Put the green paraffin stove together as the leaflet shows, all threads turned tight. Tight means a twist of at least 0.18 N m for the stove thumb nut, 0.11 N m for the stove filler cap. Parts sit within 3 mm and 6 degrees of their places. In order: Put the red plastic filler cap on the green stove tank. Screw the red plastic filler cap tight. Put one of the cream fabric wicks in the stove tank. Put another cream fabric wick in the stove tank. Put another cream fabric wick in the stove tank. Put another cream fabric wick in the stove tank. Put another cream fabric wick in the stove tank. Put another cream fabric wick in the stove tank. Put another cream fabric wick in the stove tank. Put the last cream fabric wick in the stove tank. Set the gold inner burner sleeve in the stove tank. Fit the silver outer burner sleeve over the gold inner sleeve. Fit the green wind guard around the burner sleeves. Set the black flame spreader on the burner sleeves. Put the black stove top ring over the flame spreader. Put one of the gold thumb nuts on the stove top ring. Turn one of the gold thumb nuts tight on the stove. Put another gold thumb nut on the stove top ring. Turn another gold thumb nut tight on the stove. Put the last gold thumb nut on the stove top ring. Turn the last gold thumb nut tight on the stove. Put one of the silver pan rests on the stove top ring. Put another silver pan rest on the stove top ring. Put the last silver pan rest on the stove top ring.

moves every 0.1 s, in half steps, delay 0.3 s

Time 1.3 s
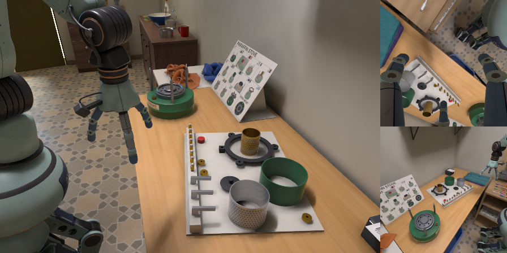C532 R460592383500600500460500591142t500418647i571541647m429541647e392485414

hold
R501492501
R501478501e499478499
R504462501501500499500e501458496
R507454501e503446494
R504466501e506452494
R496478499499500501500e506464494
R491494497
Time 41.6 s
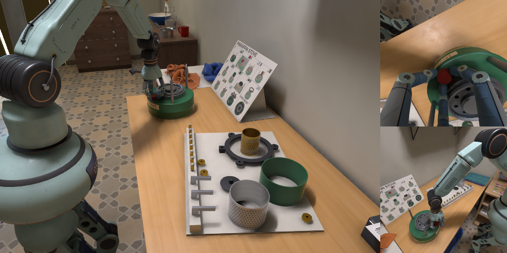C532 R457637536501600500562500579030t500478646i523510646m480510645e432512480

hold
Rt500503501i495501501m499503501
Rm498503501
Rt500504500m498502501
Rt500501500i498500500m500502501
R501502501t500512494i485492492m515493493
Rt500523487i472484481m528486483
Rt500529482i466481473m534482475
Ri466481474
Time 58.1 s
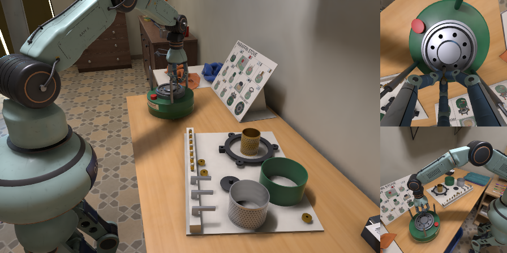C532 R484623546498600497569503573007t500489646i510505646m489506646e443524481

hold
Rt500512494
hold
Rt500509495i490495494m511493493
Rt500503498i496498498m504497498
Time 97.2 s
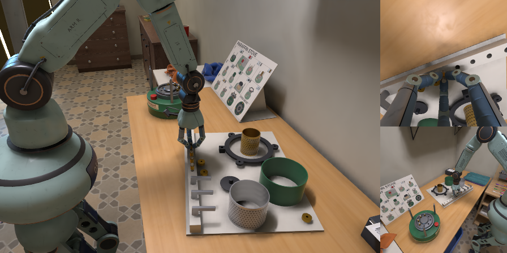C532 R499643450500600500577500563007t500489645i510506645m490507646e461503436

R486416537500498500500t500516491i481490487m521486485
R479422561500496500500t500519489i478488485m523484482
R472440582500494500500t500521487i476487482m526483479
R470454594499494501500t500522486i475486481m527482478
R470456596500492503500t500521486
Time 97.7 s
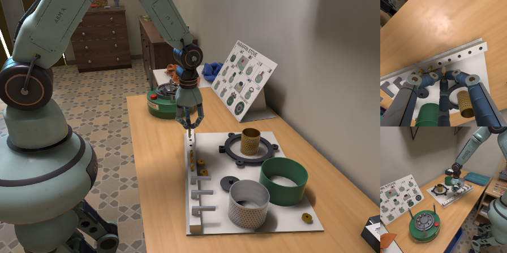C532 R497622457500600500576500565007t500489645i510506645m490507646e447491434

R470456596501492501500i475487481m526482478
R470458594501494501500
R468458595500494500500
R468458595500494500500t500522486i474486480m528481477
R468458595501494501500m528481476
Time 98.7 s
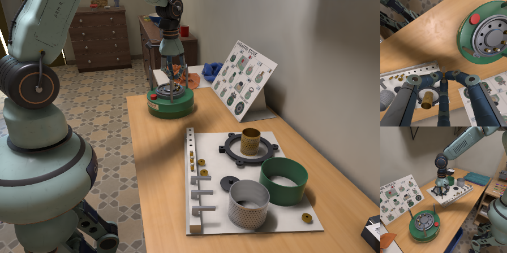C532 R481598509500600500567500574006t500490645i510506645m490506646e434490452

R467462596500492500500t500521487i476487482m526482479
R467472599501492501500t500521486i475487481m527482477
R468492598501494501500i476487482m526482478
R471518595501494499500t500521487m526482479
R474548584501494499500
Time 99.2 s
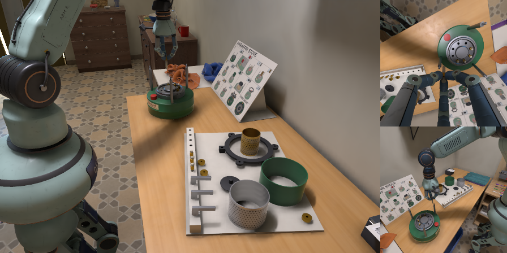C532 R472588536500600499562501578006t500490645i510506645m490506646e431498465

R481576562i475487481m527481477
R488590538501496501500
R495594520
R497584509
R500562503
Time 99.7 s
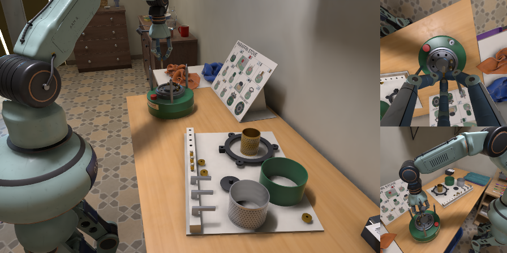C532 R466602556500600499559501581006t500490645i509506645m490506646e432514481

R500536500
R500516500t500516491i482490488m521485484
Rt500514492i484491490m519486486
hold
Ri483492490
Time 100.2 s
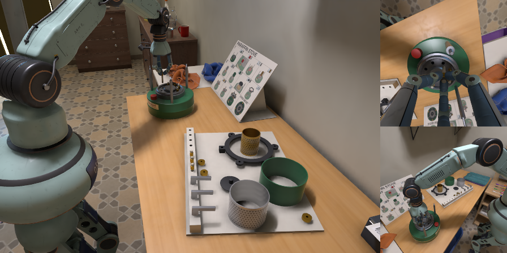C532 R466617557500600500558500581006t500490645i510506645m490506646e433520484

R500510497
R501528496497500503500
R501542499
R500546500
R500542500
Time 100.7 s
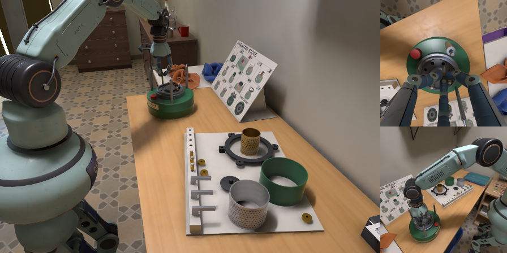C532 R466619557499600500558501581007t500489646i510506645m490506646e433520485

R501538499
R501528499
R500514500
hold
hold
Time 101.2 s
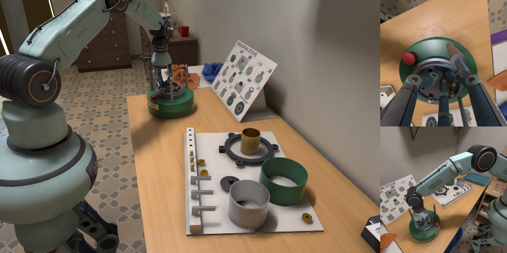C532 R466630556498600498558502581007t500489646i510506645m490506646e435526487

R500500500t500511494i488494493m514489490
Rt500504498i496498498m505496497
R500500500499500501500t500499500i501501500m499500500
Rt500497500i503502500m498502500
Rt500495500i504502500m496502500
hold
Rt500498500i501501500
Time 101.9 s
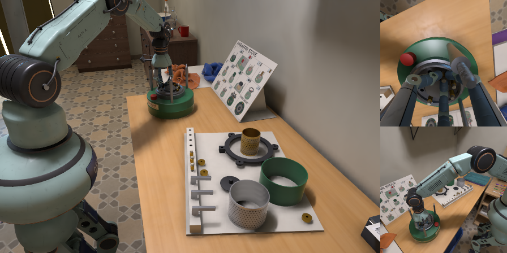C532 R466631557498600498558503581010t500488646i511507645m489507646e435527488

Rm497502501
Rm497502501
Rm497502501
R500496500m496502501
R500478500
R501454499t500499500
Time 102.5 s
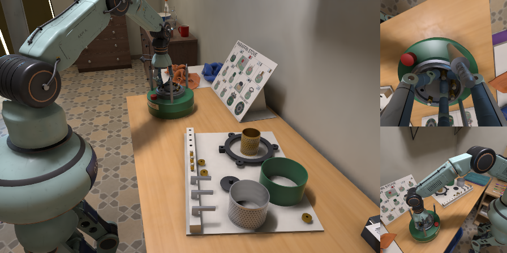C532 R466631557498600498558503581017t500483646i514509645m487508645e435527488

R501428496t500498500i501500500m499500500
R503410489i502501501
R507402476500502500500
R512406462500504500500t500499500i502501501
R519420438500504500500t500499501
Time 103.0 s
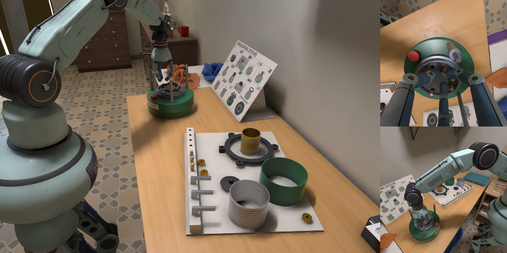C532 R466621556498600498558503581020t500483646i514509645m483510646e434522485

R523444419500504500500
R530470406500506500500
R532496402499508499500
R533516398497508500500
R530528401499506501500
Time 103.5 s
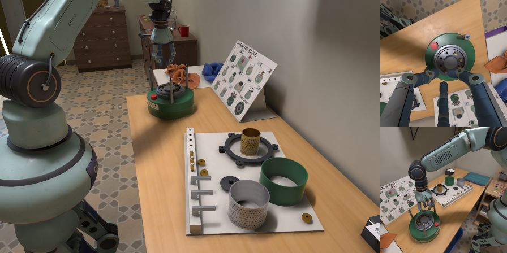C532 R471598540498600500561501579023t500481647i516510646m483510646e433501468

R532536402500506500500
R533538401499506499500
R532538402499506499500
R530538404499506499500
R530538401499506499500
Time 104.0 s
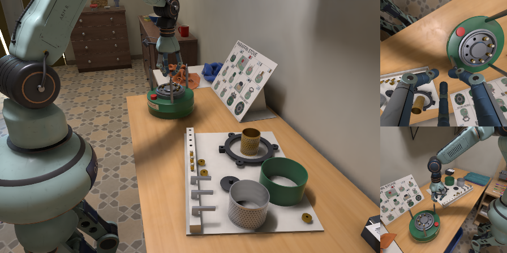C532 R479604513498600500566501575023t500481647i516510646m483510646e436493454

R532538402499506499500
R532538402500506500500
R530538404500506500500
R530540401499508499500
R529540402499508499500
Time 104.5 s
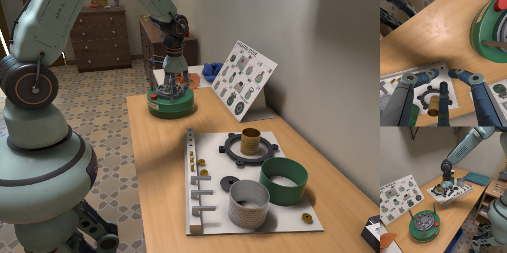C532 R487614486499600500570501571023t500481647i516510646m483510646e441491444

R530538404499506499500
R532536402499506499500
R529534408499506499500
R525534418499506499500
R521526436
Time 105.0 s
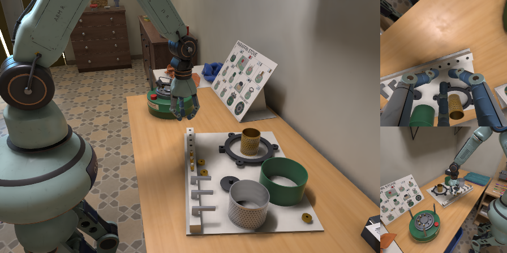C532 R494624461499600500574500567023t500481647i516510646m483510646e448492437

R515516456500502500500
R508508477500502500500
hold
R500500500
hold
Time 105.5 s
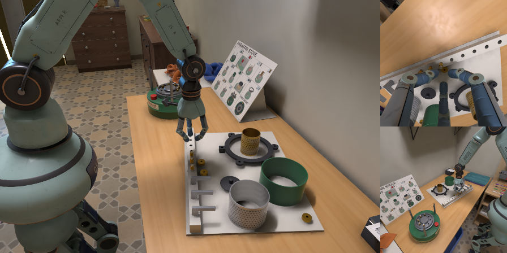C532 R500632441499600500577500563023t500481647i516510646m483510646e455496428

R500502500
R496516499
R493532499
R494546500
R497554500
